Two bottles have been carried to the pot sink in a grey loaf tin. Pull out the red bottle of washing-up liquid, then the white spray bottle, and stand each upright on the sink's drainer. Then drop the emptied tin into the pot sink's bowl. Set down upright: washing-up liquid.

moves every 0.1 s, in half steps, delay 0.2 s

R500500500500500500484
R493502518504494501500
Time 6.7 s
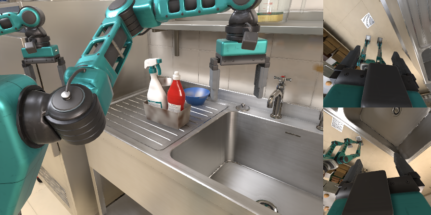C524 R542551376500600500600500504094e476506407 L402558431500600500600500504094e334518409

R484504546510484504500
R475504575518474507500
R466504594523466509500
R462506604525462509500
R462508607527462510500
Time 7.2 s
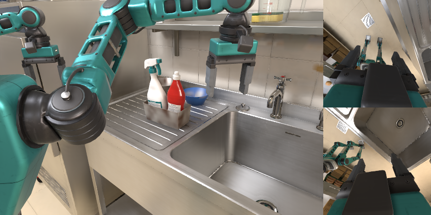C524 R537552390494599511597503523078e471504408 L402558431500600500600500504094e334518409

R465508607527460510500e483470483
R469510608527460510500e493464476
R472512608527460510500
R477516609528460512500
R484520610528460512500
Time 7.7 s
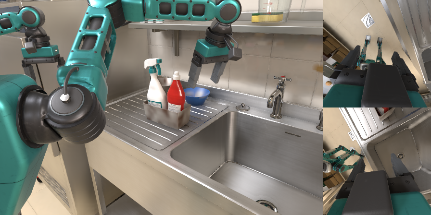C524 R527555420476593530581502558078e467499405 L402558431500600500600500504094e334518409

R490522607528462512500
R494524603527462510500
R499528602528462509500
R503528589525466509500
R506524572521474507500
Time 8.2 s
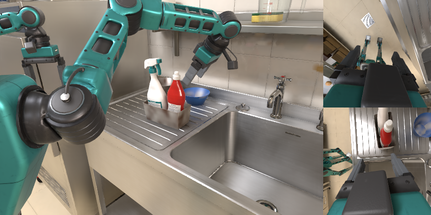C524 R524561450454580538554491584078e480506406 L402558431500600500600500504094e334518409

R506514547513484504500
R504506518507494502500
R503502503503500500500
hold
hold
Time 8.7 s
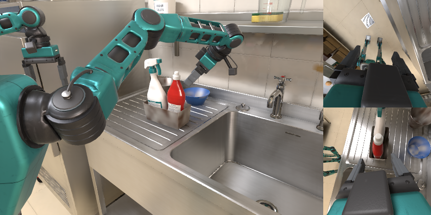C524 R524564460445574539542484589078e489513407 L402558431500600500600500504094e334518409

R494514508500500500500
R481530521
R471542528
R467546526500500500488
R469546525
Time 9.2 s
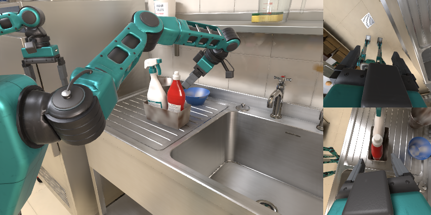C524 R521570464445574539542484589078e487516409 L402558431500600500600500504094e334518409

R467544524
R470540521
R477530517
R487520510
hold
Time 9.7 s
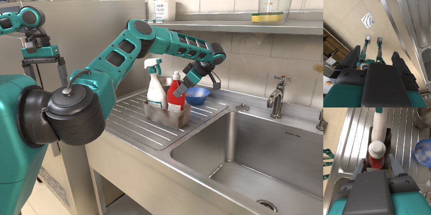C524 R512581470445574539542484589066e482520413 L402558431500600500600500504094e334518409

hold
R500498500500500500460
R500498500500500500460
R500500500500500500460
R500500500500500500460
R500500500500500500460
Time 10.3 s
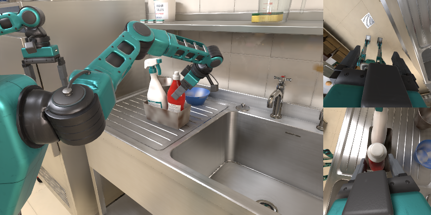C524 R512582471445574539542484589055e481521413 L402558431500600500600500504094e334518409

R500500500500500500460
R500500500500500500490
R500500500500500500490
R500500500500500500490
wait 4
R500508500500498500500
R500516500500496500500
R500522500501490499500
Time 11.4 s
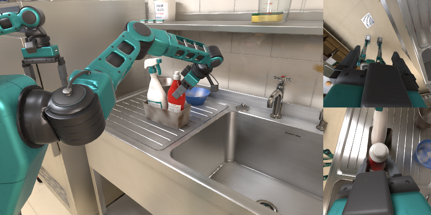C524 R512582470445574539542484589049e481521413 L402558431500600500600500504094e334518409

R500526500500484497500
R501530501499480496500
R503530503500474494500
R503532503502472493500
R500528506501476496500
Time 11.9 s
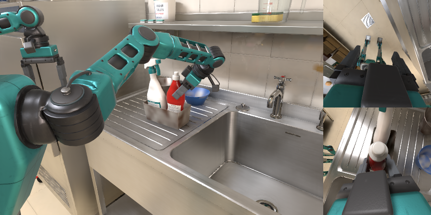C524 R511583469439573530527484595049e487526413 L402557431500600500600500504094e334518409

R499508504503478497500
R499506501503480497500
R501498501503486497500
R501488501503492500500
R501472501
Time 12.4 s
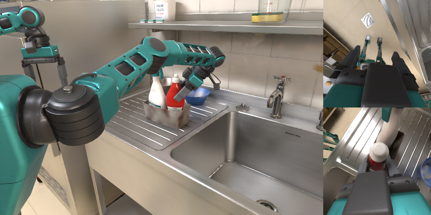C524 R511585470436575518508483598049e491532412 L403558431500600500600500504094e334518409

R500460500
R499462499
R500466500
R500480500
hold
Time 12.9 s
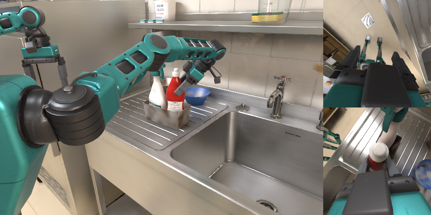C524 R511578470436575518507483598049e492529411 L403558431500600500600500504094e334518409

R499496499
hold
hold
hold
hold
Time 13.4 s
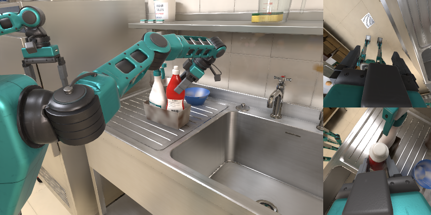C524 R511577470436575518507482598049e492528411 L403558431500600500600500504094e334518409

R504468499501512501500
R511440500499526501500
R515432507499532501500
R520444517499532501500
R522462526499534501500
R522474531500536503500
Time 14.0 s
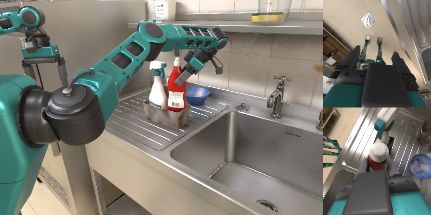C524 R514566471440575529526483595049e489519409 L402558431500600500600500504094e334518409

R521482536501538501500
R523486541500538500500
R523492547499538501500
R528498548499536501500
R526500547500536503500
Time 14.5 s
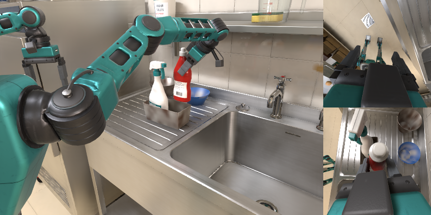C524 R520561481453575547557485580049e489518409 L402558431500600500600500504094e334518409

R525506543501538501500
R522512537500536500500
R518520530499534501500
R515538524499532501500
R514556520500532500500
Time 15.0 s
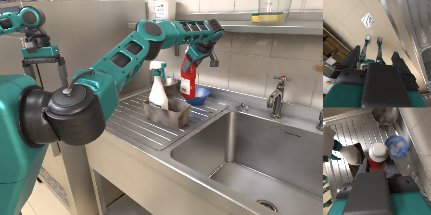C524 R527563493471575560582487556049e488522411 L402558431500600500600500504094e334518409

R510570510500530500500
R504572501499528501500
R503558497499520501500
R501540499500512500500
R501528499
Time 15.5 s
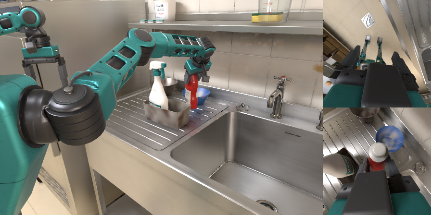C524 R530581497489576565594488531048e480527415 L403558431500600500600500504094e334518409

R499520499500502500500
R500508497
R500506497
hold
hold
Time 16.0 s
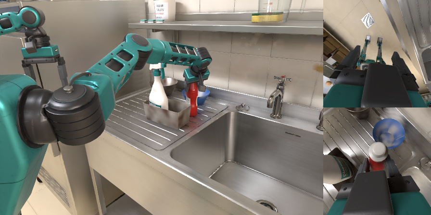C524 R530586497491575565595487527048e479529416 L402558431500600500600500504094e334518409

R501498499500500500500
hold
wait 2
R499496499
hold
hold
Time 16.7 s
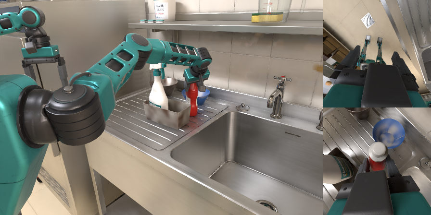C524 R530586497491575565596488527048e479529416 L402558431500600500600500504094e334518409

R500496500501500501500
R500498500501500501530
hold
hold
hold
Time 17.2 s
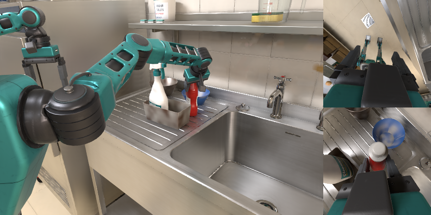C524 R530586497491575565596488527049e479529416 L403558431500600500600500504094e334518409

R500502500
hold
hold
hold
R500498497499500499500
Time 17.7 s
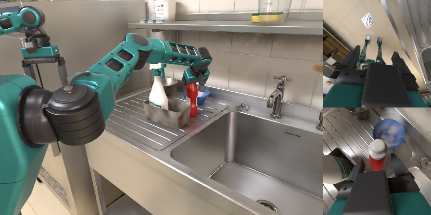C524 R530586497491575566596488527078e479529416 L402558431500600500600500504094e334518409

R503484483499498499500
R503464469499496501500
R503444455499494501500
R501430449499492501480
R491420453497490503500
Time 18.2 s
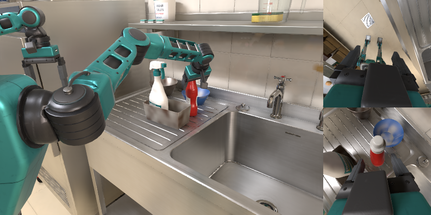C524 R531579491489576565595488529078e477522415 L402558431500600500600500504094e334518409

R478416460496490504500
R462416473497488506500
R448418484497484506500
R435426491497482506500
R427436493496482507500
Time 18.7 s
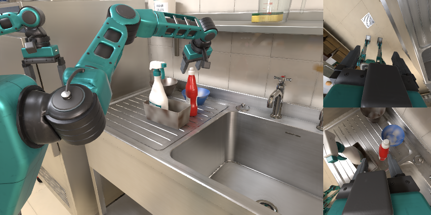C524 R523556481479576561591492540058e472507410 L402558431500600500600500504094e334518409

R418452493496482507500
R414468492497484506500
R422486492497486506500
R438498493499490504500
R466502497499494501500
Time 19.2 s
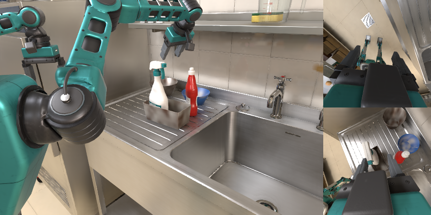C524 R501545479466577555584499554058e460500406 L402558431500600500600500504094e334518409

R489500500
hold
hold
R490520513499496501500
R480538525500492500487
R478546532500492500500
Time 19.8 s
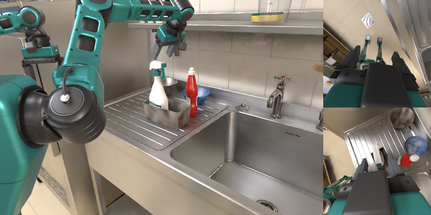C524 R496545479464577553583500556058e457501407 L402558431500600500600500504094e334518409

R477544531501492501500
R481536524500494500500
R486526517500494500500
R493514510
hold
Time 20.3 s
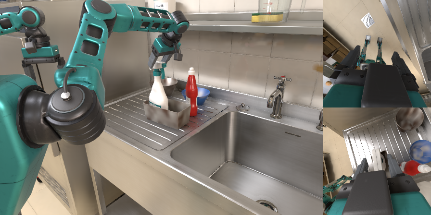C524 R491556486460577550578500562058e457507411 L402558431500600500600500504094e334518409

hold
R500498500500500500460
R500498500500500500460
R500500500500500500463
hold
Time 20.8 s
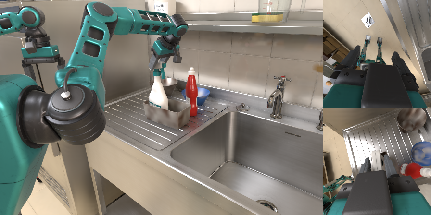C524 R490557487460577550578500563032e458508411 L402558431500600500600500504094e334518409

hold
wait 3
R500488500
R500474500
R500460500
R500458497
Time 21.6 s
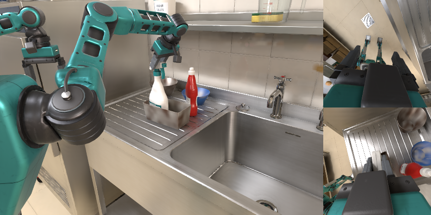C524 R490556487460577549578501563028e458507411 L403558431500600500600500504094e334518409

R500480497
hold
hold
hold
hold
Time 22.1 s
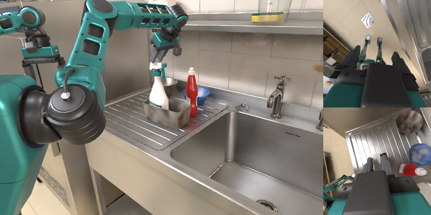C524 R490550487460577550578500563029e458505410 L403558431500600500600500504094e334518409

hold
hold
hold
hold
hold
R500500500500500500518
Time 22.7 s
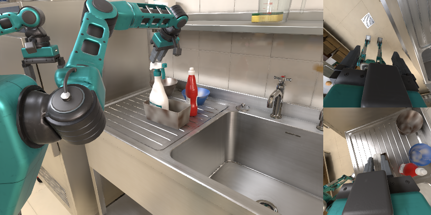C524 R490550487460577550578500563024e458506410 L402558431500600500600500504094e334518409

hold
hold
hold
hold
hold
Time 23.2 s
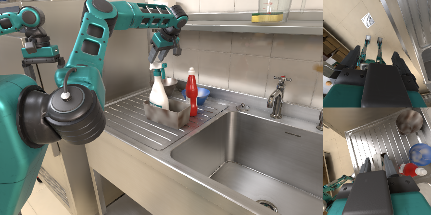C524 R490550487460577550578500563042e458506410 L402558431500600500600500504094e334518409

R501510499
R501524499
R501532499500498500500
R501530499
R503522497
hold
